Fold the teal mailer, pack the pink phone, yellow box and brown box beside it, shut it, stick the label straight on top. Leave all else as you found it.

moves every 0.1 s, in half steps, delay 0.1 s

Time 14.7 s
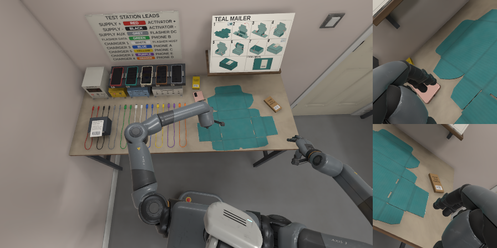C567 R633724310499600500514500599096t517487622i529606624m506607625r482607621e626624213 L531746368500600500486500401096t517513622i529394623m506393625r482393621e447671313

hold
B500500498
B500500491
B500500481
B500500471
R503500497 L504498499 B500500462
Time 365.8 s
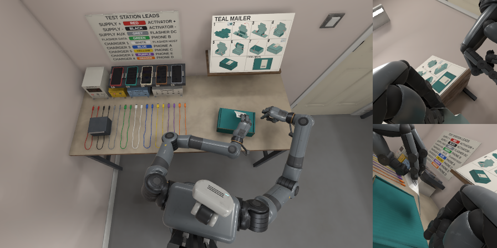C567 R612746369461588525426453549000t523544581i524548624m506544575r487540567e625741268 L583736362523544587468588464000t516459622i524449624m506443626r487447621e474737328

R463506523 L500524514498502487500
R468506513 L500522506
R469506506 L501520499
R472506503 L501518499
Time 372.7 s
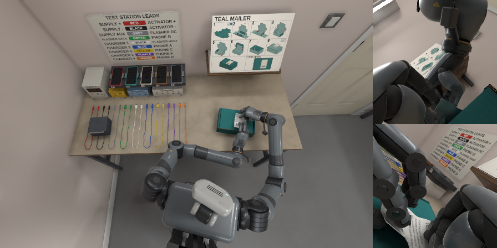C567 R584760376460588526426453548000t523544581i523547624m506544575r487540567e616751270 L584755353517543589479590461012t516460623i525436628m506426624r485428621e482748319

L493496476i500497500
L499500493i500497500m500498500r500496500
hold
Li500497500
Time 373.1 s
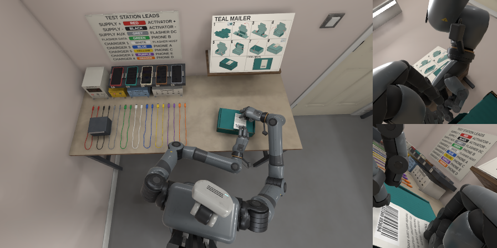C567 R584760376460588526426453548000t523544581i523547624m506544575r487540567e616751270 L583753347517543589479590461015t516459622i525433628m506422624r485423621e481749318

Li500497500
Ri500496498
Li500497500
Li500497500
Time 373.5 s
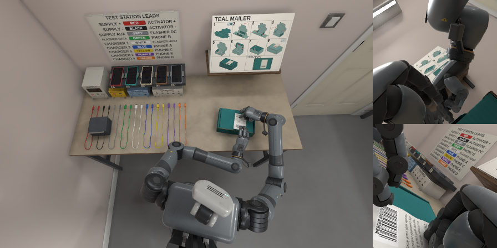C567 R584760376460588526426453548000t523544581i524548624m506544575r487540567e616751270 L583753347517543589479590461017t516459622i526429628m506422624r485421621e481749318

Ri500497499
Ri500498500 Li500497499
Ri500497499
Ri500495498 Li500497499
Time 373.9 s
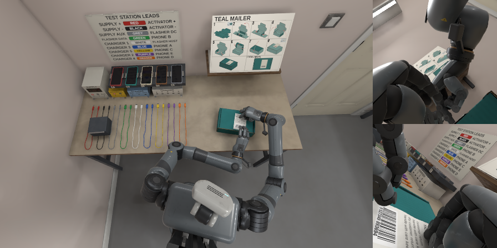C567 R584760376460588526426453548000t523544581i524548624m506544575r487540567e616751270 L583753347517543589479590461018t516459622i526426627m506422624r485421621e481749318

L500500503
L479496504t500518502i500505498m500508500r501508500
L441490509t500521501i500503498m500505500r500506500e444494520
R501508501i500497499 L418492515494502500500e420490525
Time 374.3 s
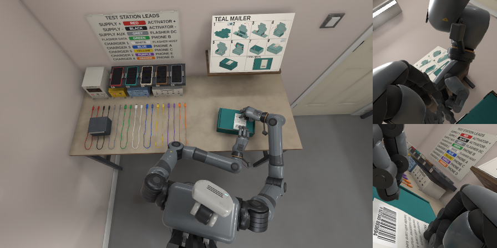C567 R584760376460588526426453548000t523543581i523547624m506544575r487540567e616751270 L581753347517543589479590461021t516462623i526425626m506423624r485423621e480749319

R500506503 L420502522487506499500t500508500e411490519
R501502501i500496499 L437510525479510499500
R503496503 L449514523473514499500
R503490503 L458514520470516499500
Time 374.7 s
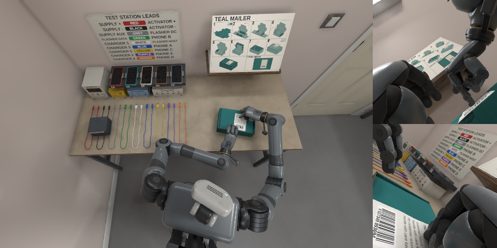C567 R584760376461588526426453548000t523543581i523547624m506544575r487540567e616751270 L565753351521550584478586454036t516479623i526427625m506427624r485427621e461747323

R500486500i500497499 L463512517470514499500
R494484486i500502501 L473510510476512499500
R487484465 L487512504
R480488441i500502501 L497514500497502500500
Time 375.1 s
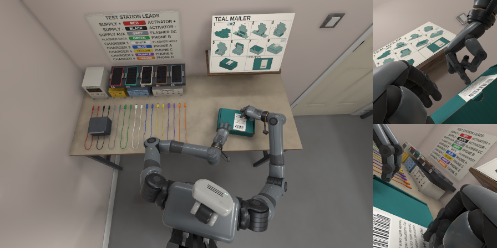C567 R584757375461588525426453549000t523543581i523545623m506544575r487540567e616750270 L558756354530566569473575440036t516480623i526427625m506427624r485427621e447744323

R474490421e516522429 L500516500
R470494417e515520425 L500518500
R470500423 L500520500
R477508441 L500520500
